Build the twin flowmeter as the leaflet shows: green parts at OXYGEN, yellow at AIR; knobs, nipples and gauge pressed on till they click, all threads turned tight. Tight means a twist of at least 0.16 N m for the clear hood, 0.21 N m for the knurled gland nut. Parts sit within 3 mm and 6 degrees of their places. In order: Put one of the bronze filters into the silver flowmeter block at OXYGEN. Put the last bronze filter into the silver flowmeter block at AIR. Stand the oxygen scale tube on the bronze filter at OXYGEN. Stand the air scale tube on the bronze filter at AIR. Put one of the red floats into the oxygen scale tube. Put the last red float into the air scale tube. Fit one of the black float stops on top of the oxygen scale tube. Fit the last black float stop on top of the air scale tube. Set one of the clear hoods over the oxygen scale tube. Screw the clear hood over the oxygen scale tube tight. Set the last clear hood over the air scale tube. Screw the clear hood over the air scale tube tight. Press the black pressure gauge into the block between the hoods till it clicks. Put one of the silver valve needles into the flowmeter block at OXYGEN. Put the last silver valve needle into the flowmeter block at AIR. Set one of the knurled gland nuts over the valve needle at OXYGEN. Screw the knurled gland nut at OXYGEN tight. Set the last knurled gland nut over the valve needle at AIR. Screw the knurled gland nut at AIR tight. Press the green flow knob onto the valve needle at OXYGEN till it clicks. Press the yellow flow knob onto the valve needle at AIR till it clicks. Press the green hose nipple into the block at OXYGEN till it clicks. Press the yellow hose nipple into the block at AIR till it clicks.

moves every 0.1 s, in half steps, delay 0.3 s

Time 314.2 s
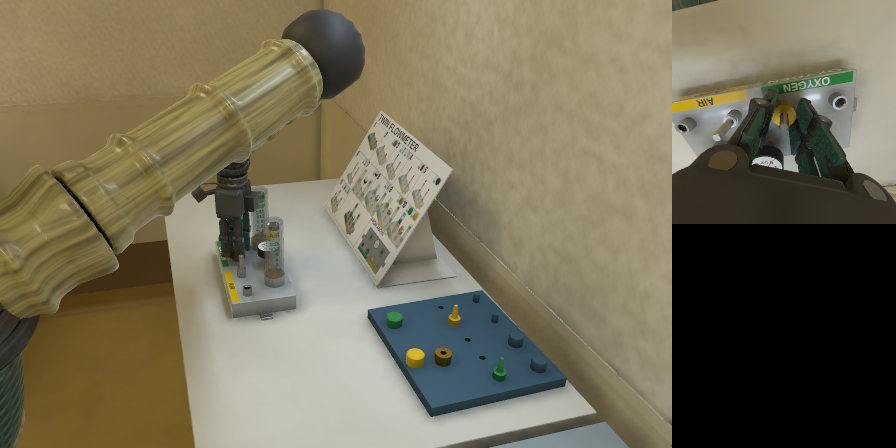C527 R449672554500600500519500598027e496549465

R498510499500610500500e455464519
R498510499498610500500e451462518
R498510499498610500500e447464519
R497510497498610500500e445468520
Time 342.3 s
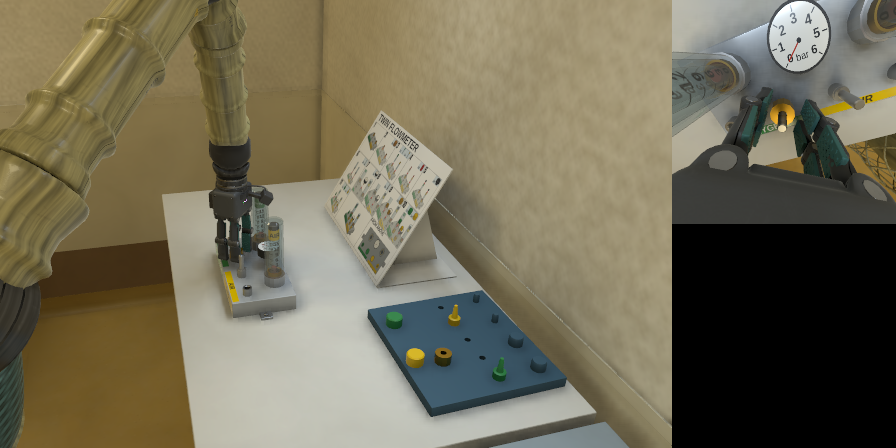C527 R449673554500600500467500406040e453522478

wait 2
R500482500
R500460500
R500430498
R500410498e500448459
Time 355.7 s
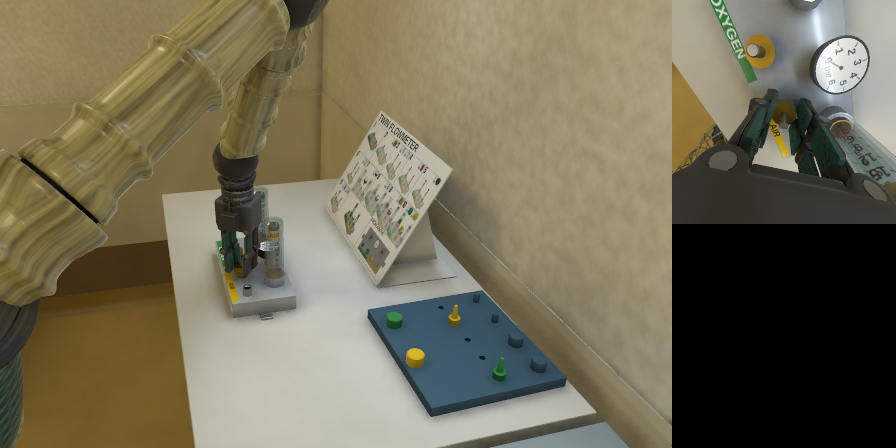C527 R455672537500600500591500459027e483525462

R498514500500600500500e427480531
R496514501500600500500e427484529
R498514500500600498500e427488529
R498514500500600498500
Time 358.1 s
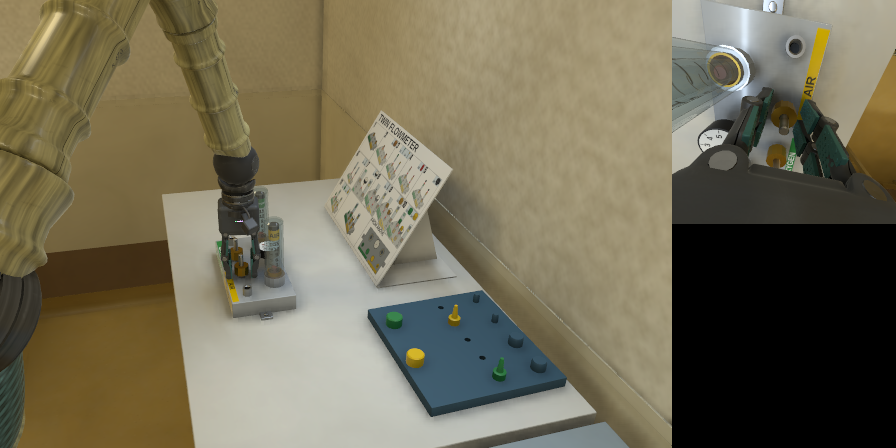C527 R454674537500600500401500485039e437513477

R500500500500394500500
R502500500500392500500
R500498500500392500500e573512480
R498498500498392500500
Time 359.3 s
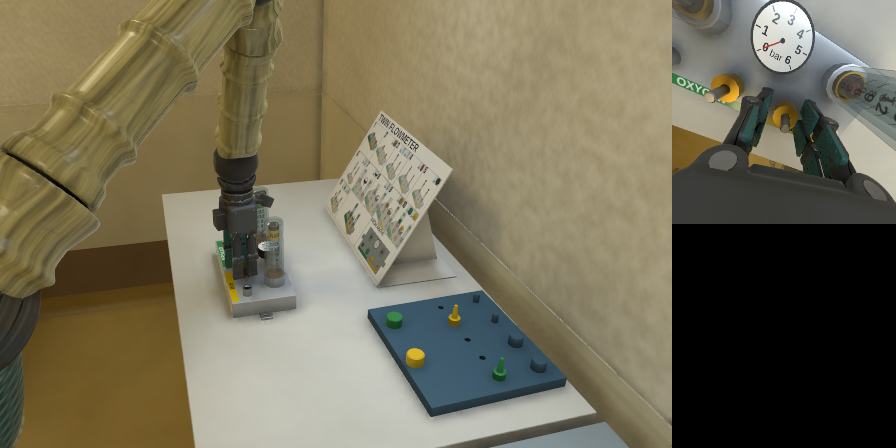C527 R454673537500600500554500416039e474521465

R500500500500392500500e559542479
R500500500500400500500
R500500500500438500500
R498500500
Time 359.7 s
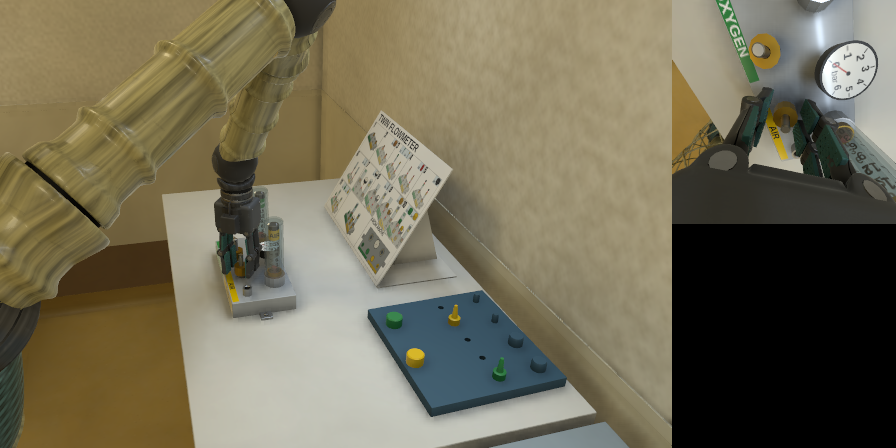C527 R454673537501600500598499482039e488529460

hold
R498500500500500500483
R500500500
hold
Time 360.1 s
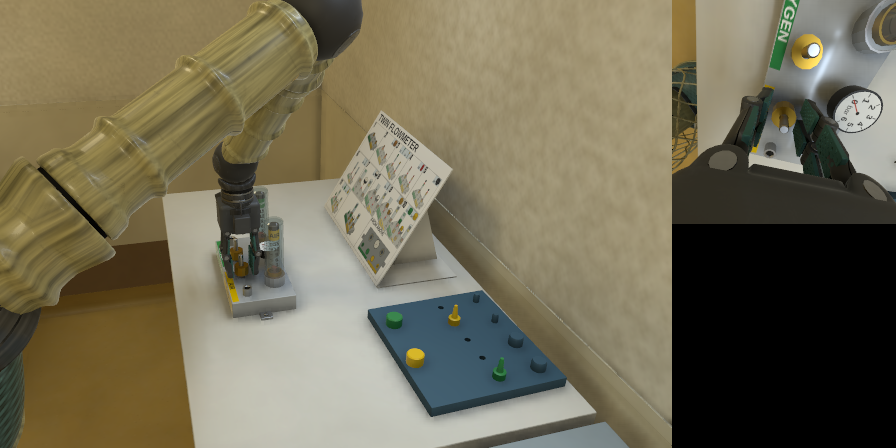C527 R455673537500600500595500530039e494534458

hold
R498500500500508500500
R498500500500546500493e485486506
R498500500500588500504
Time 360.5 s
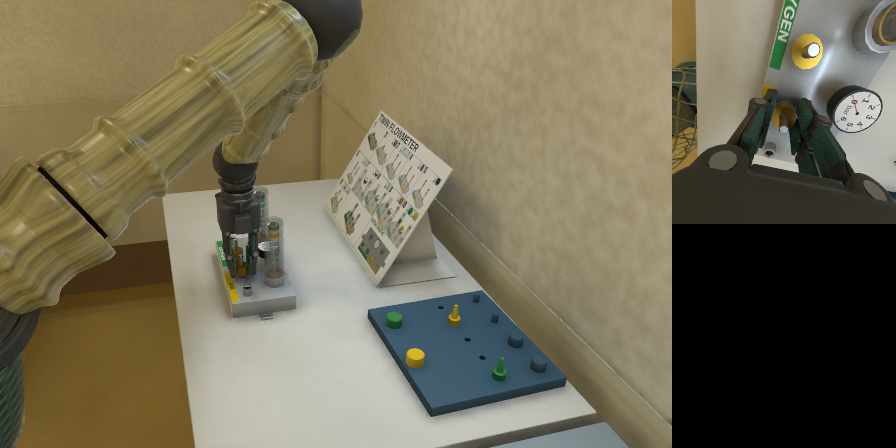C527 R455673537500600500595500531027e494534458

R498500500500606500500e449462519
R496500501500608500500
R496500499500608500500e439462521
R496500499500608500500
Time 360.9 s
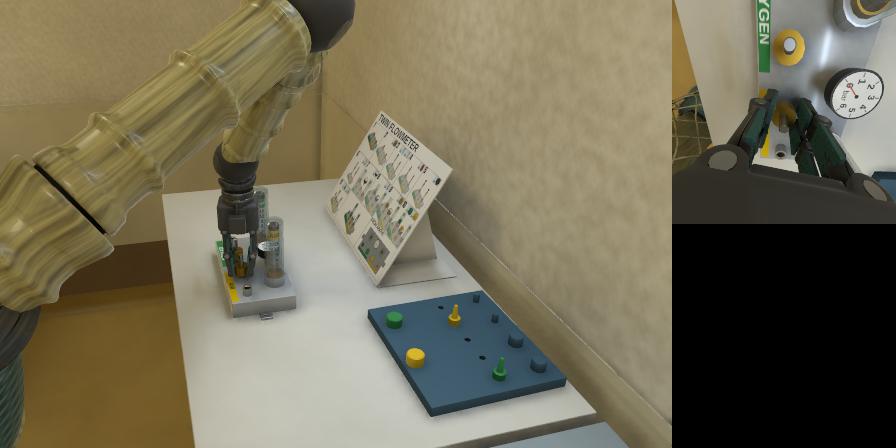C527 R455673537500600500600500496027e490531460

R496500499500608500500
R496502499500608500500e428468524
R496502499500608500500
R496502501500608500500e426476525
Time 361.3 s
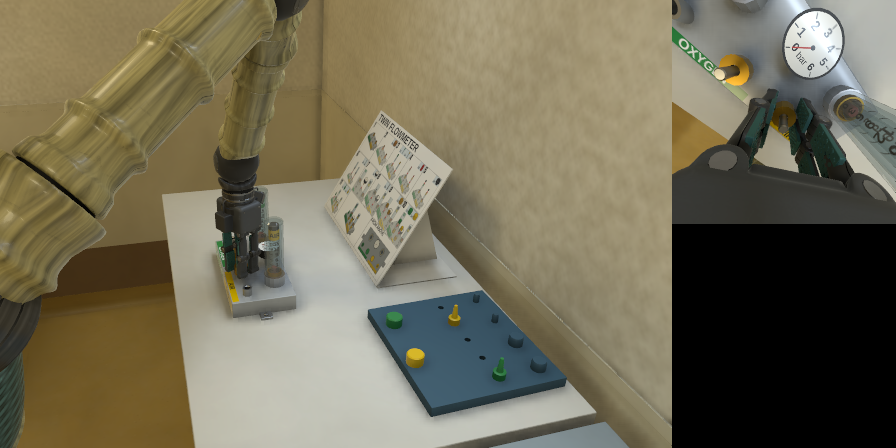C527 R455673537500600500565500424027e477523464

R496502501500608498500
R496502501500608498500e425484523
R496502501500608500500
R498502500500608500500
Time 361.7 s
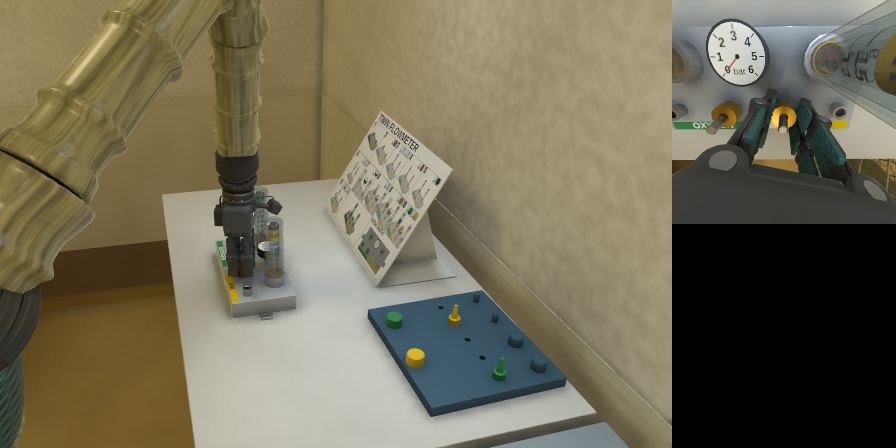C527 R455673537500600500489500401027e462516469

R498502500500608500500
R498502500500600498500e435498518
R498502500500562498500
hold
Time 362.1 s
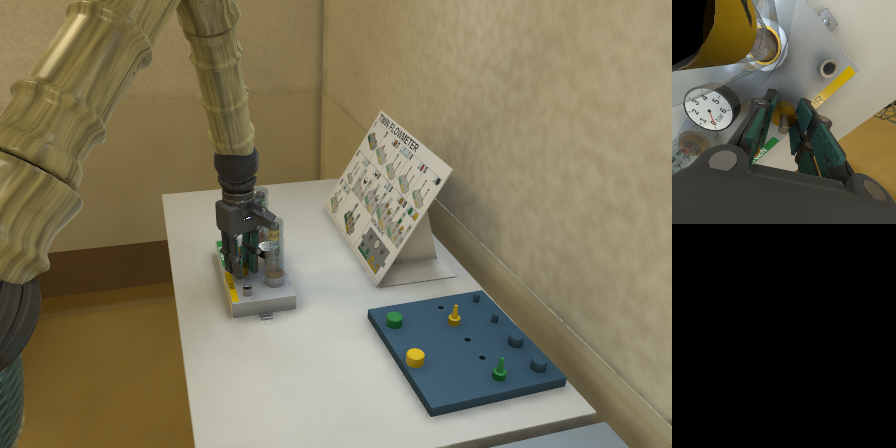C527 R455673537500600500420500441027e447513474

hold
hold
R498502500500500500512
hold
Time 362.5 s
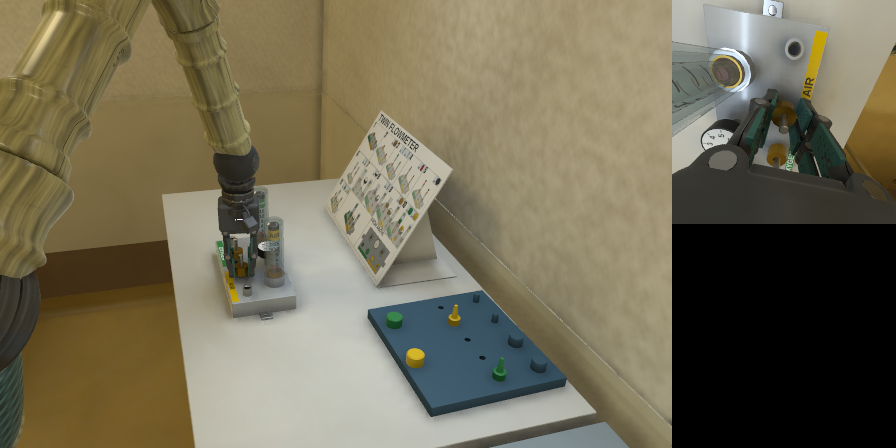C527 R455673537500600500401500485027e438513476

hold
hold
R500500500500474500500
R500500500500430500500
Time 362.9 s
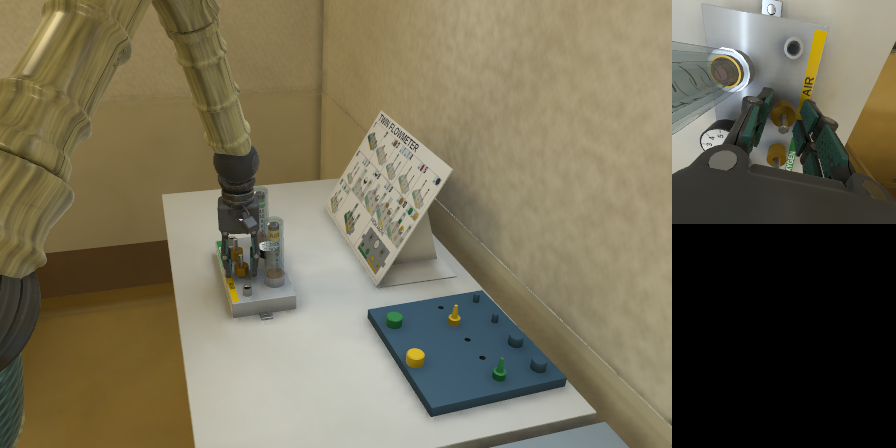C527 R454673537500600500401500486039e438513477

R500500500500402500500
R500500500500394500500e569506481
R500498500500392500500
R500498500500392500500
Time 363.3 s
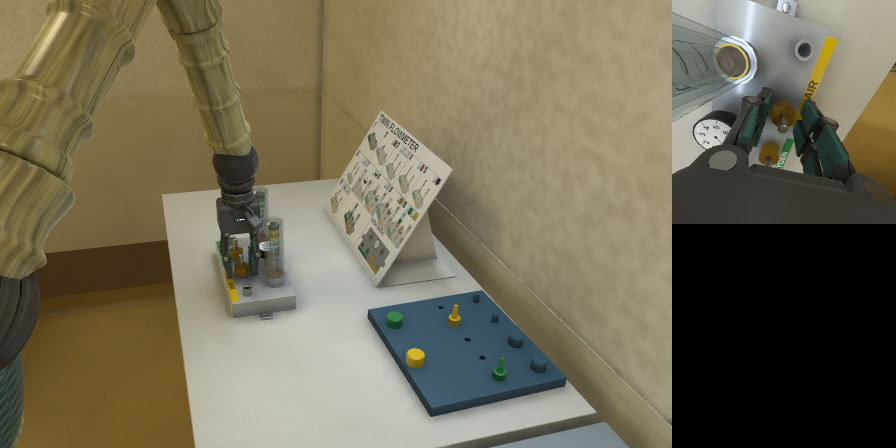C527 R454673537500600500408500462039e442513476

R500500500500394500500e575518479
R498500500500392500500
R500500500498392500500
R498500500498392500500e577532477
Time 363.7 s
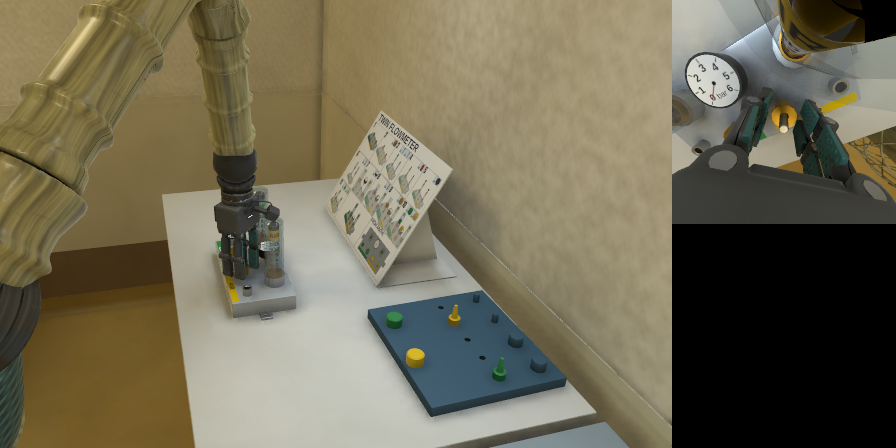C527 R455673537501600500465500406039e456515471

R499498502500394502500
R500500500500394502500
R500500500500394500500e566540477
R498500500500392500500
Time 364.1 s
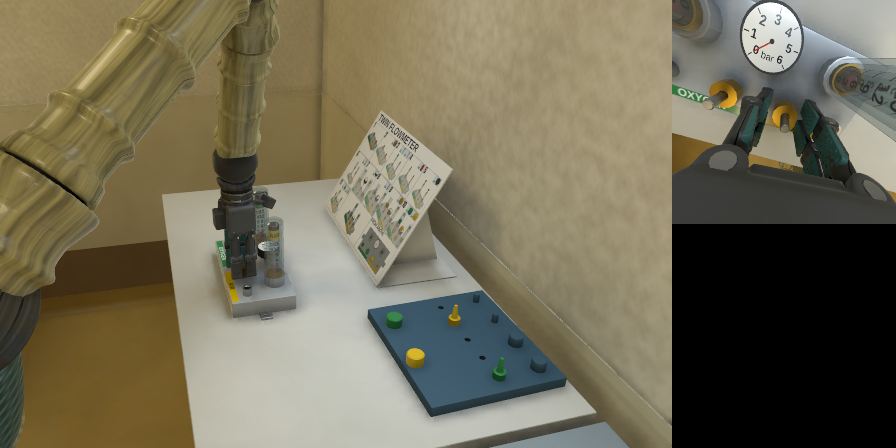C527 R454673537501600499545499411039e472520466

R500500500500392500500e559542479
R500500500500392500500
R498500500500416500500e539532484
R498500500500460500500
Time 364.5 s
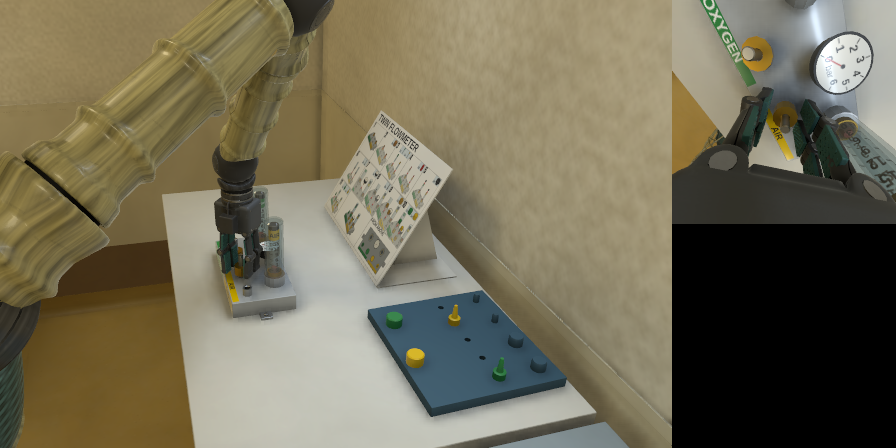C527 R454673537500600500596500472039e487529461

hold
hold
R498500499500502500483
hold
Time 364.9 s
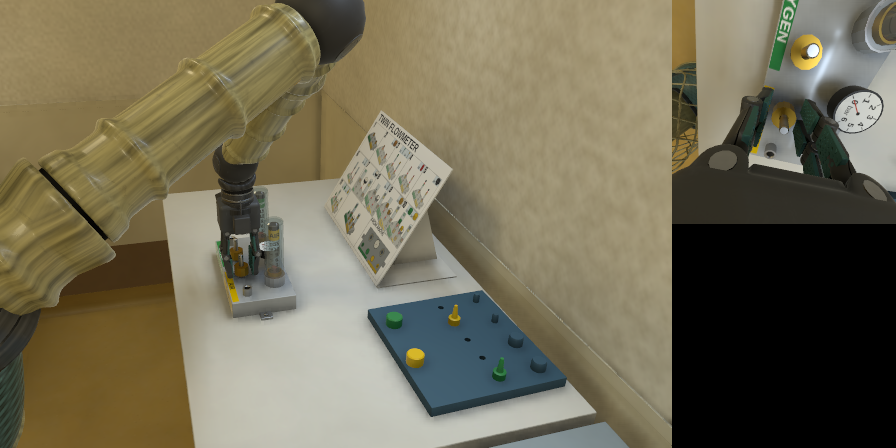C527 R455673537500600500595500530039e495536457

R500500500
hold
R499500502500524500500
R498500500500568500493e470476512
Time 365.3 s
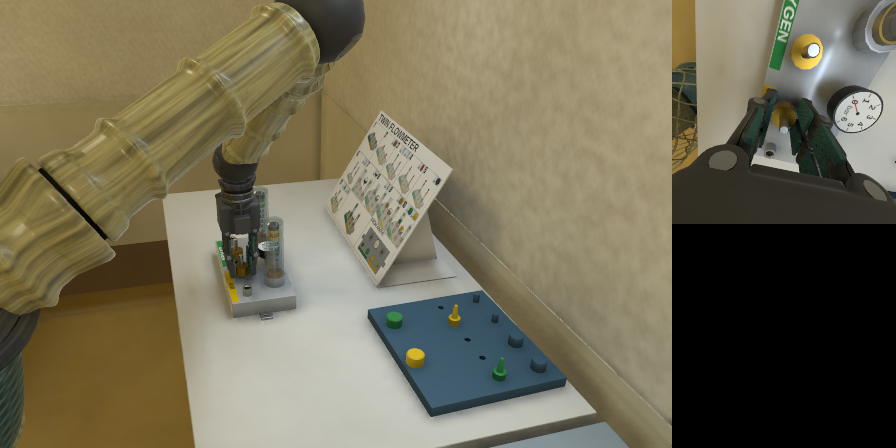C527 R455673537500600500595500530027e495535457

R498500500500598500504
R496500501500608500500e445458520
R496500501500608500500
R496502501500608500500e436462524
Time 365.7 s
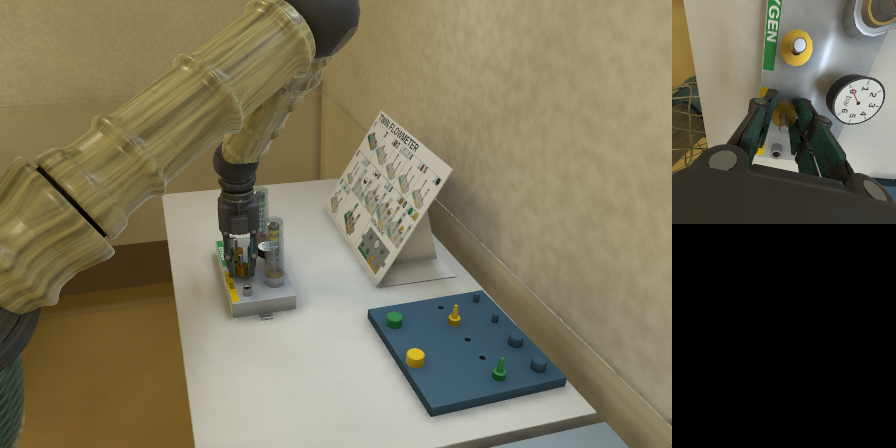C527 R455673537500600500600500507027e492533459

R496502501500610500500
R496502501500610500500e430466524
R496502501500608498500
R496502501500608498500e424472525
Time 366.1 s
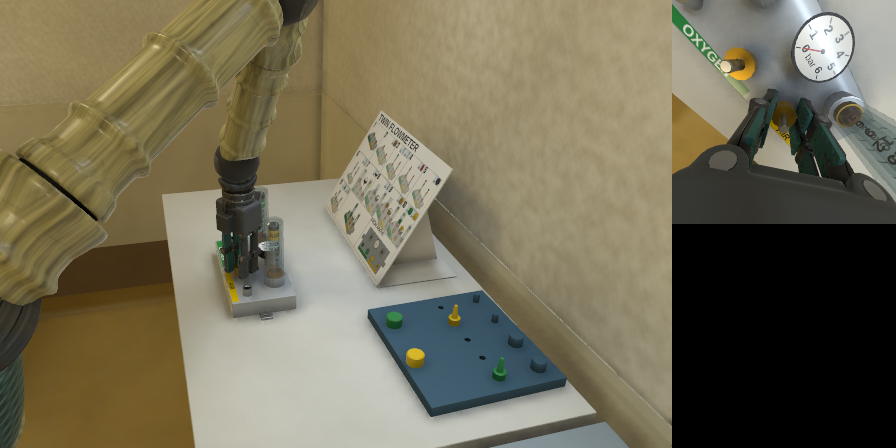C527 R455673537500600500573500432027e480524463

R496502501500608498500
R496502501500608500500
R496502501500608500500e425484523
R498502500500608498500
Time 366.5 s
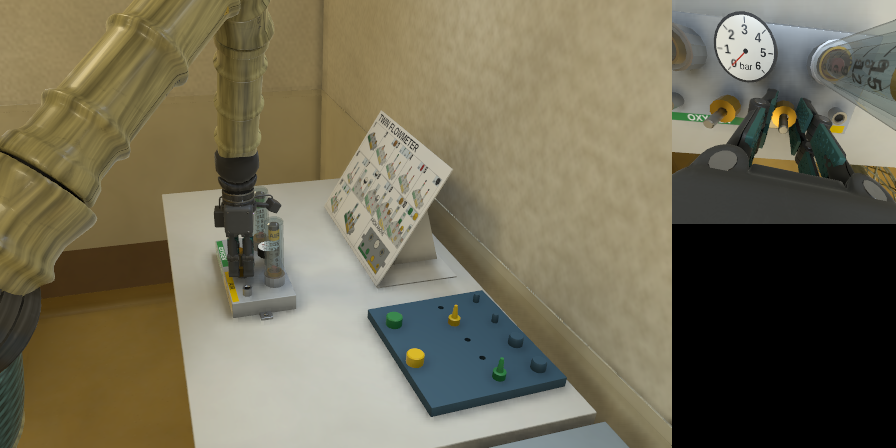C527 R455673537500600500499500400027e465517468

R498502500500610498500e425492523
R498502500500610498500
R498502500500584500500
R498502500500540500500
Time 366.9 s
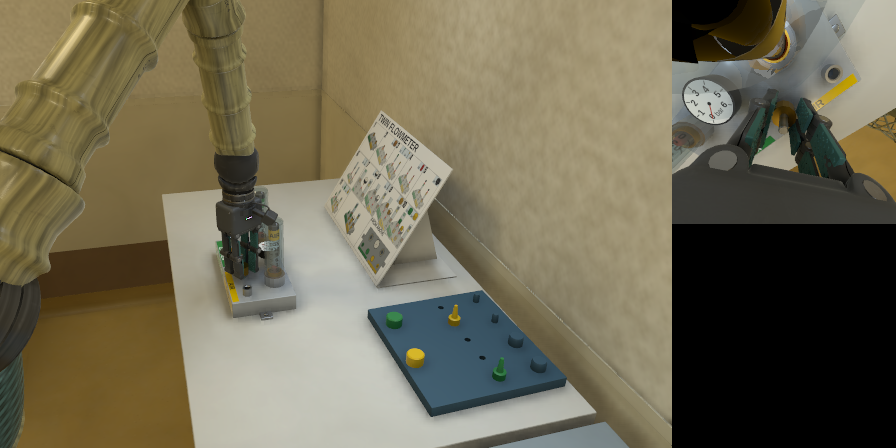C527 R455673537500600500426500432027e449514473

hold
hold
R498502500500500500512
hold
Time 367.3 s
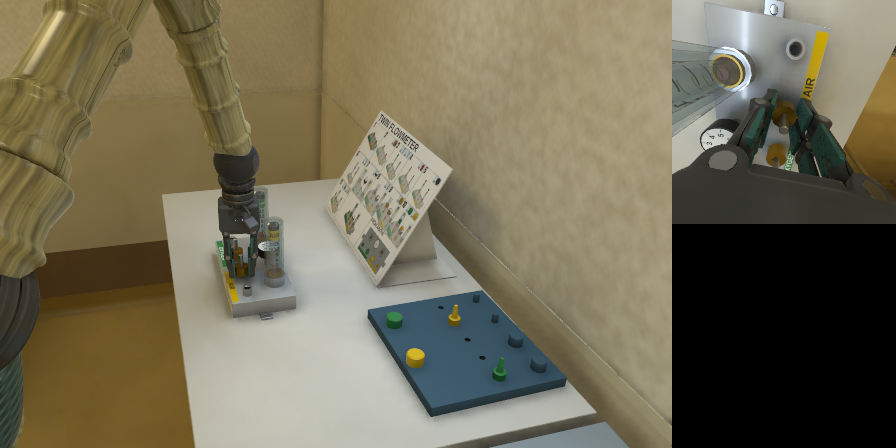C527 R455673537500600500401500485027e439513476

hold
hold
R500500500500492500500
R500500500500454500500
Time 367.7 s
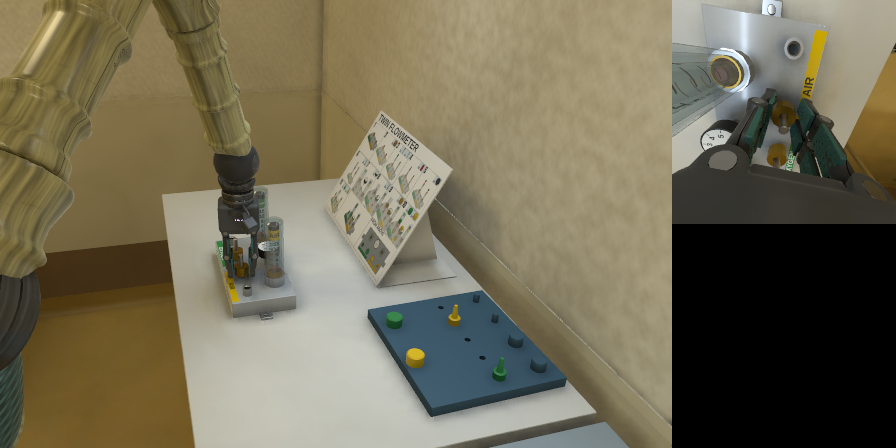C527 R454673537500600500401500486038e438513477

R500500500500412500500e556504486
R500500500500394500500
R500500500500392500500e571510480
R498498500500394500500
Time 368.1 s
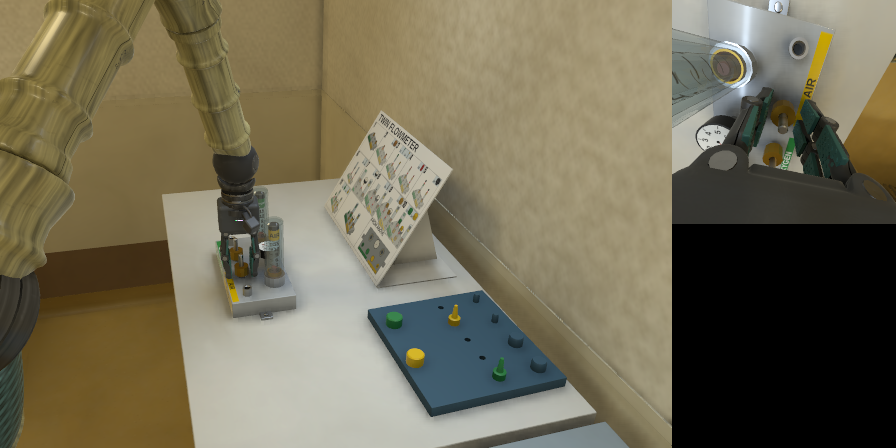C527 R454673537500600500404500471039e441513476

R498498500500392500500e575516477
R500500500500392500500
R500500500500394500500e575526477
R498500500500394500500
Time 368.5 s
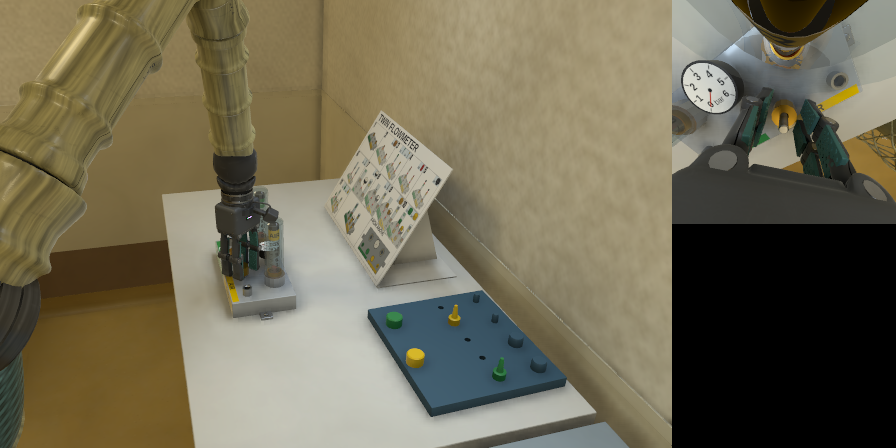C527 R454673537500600500456500410039e455515472

R500500500500392500500
R500500500498392500500e575538477
R500500500500394500500
R500500500500394500500e564540478
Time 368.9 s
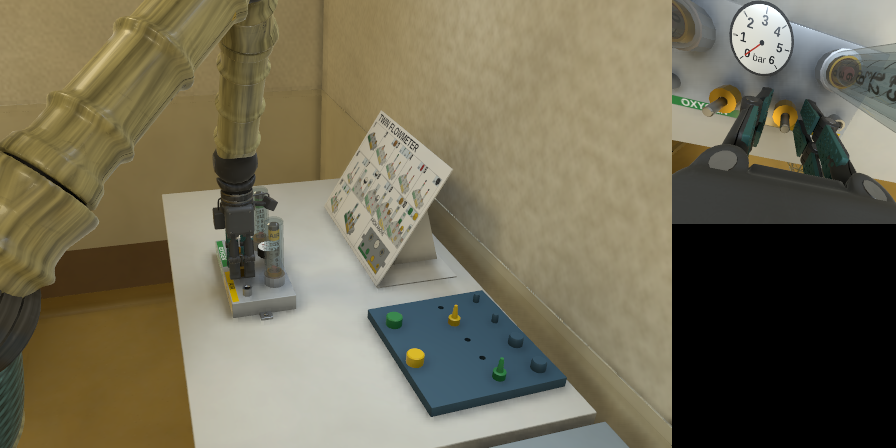C527 R454673537501600500536500407039e471520466

R498500500500394500500
R500500502500394500500e555544480
R500500500500400500500
R500500500500438500500
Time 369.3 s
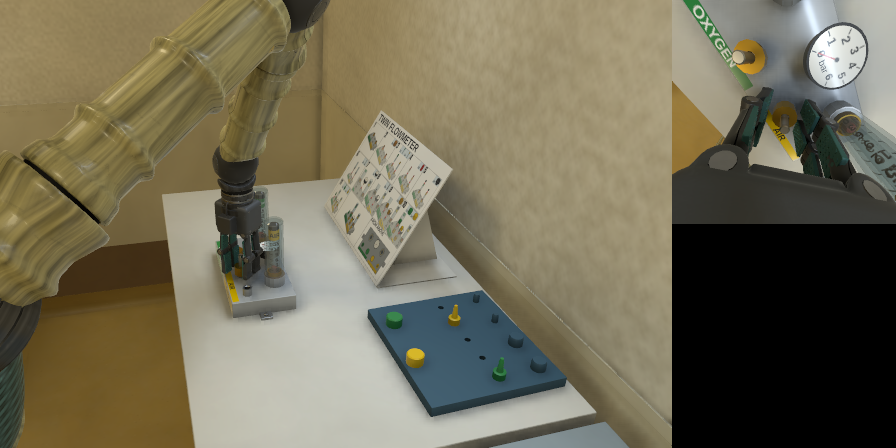C527 R454673537500600500593500463039e486528461

R498498500500478500500
hold
R498500499500500500482
hold
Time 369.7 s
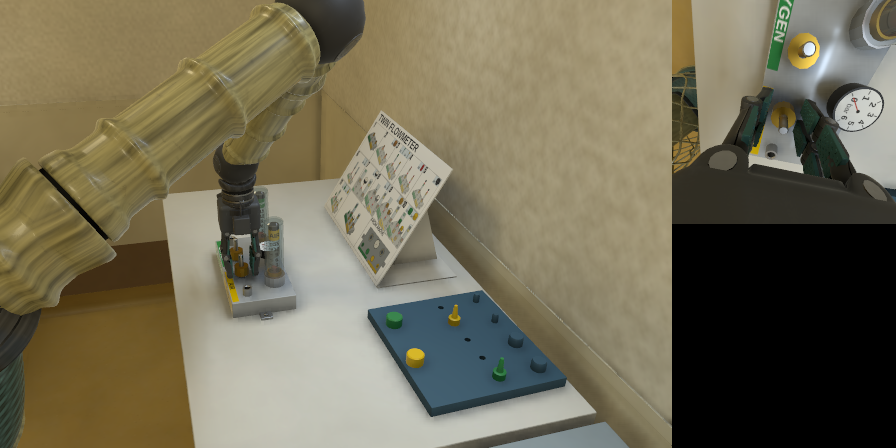C527 R455673537500600500596500529039e495535457

hold
R498500500
R499500502500508500500e500502502
R498500500500546500493e485488508
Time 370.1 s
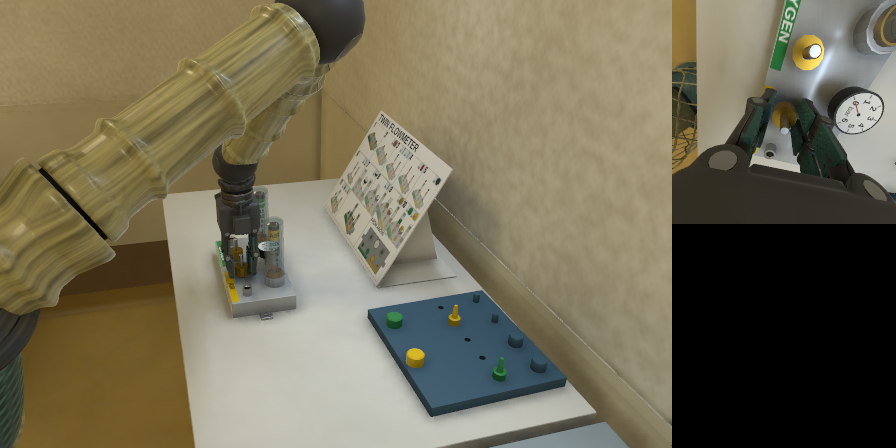C527 R455673537500600500595500531028e495535457

R498500500500588500504
R496500501500606500500e449462519
R496500501500608500500
R496502501500608500500e440462523
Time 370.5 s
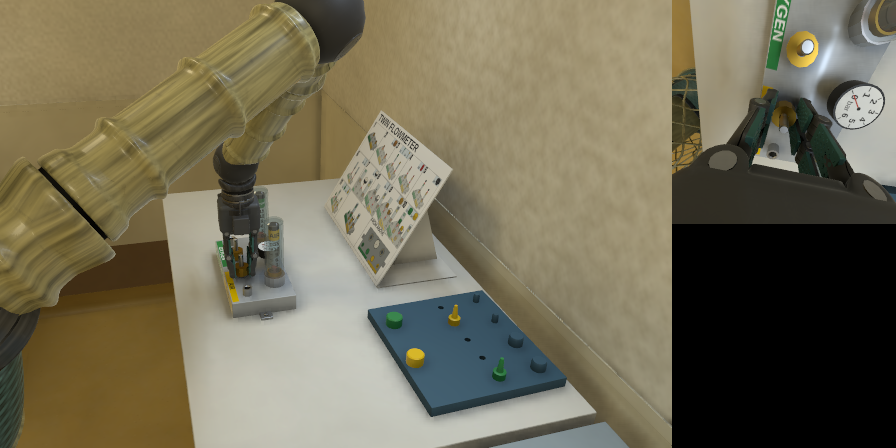C527 R455673537500600500599500516027e494534458

R496502501500608500500
R496502501500608500500
R496502501500608500500e428466524
R496502501500610498500
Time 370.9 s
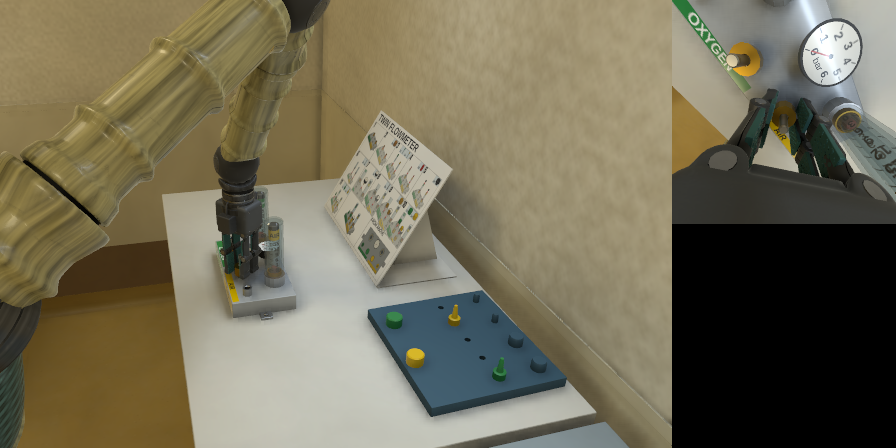C527 R455673537500600500580500440027e483526462

R496502501500608498500e426474525
R496502501500608500500
R496502501500608500500
R496502501500608500500
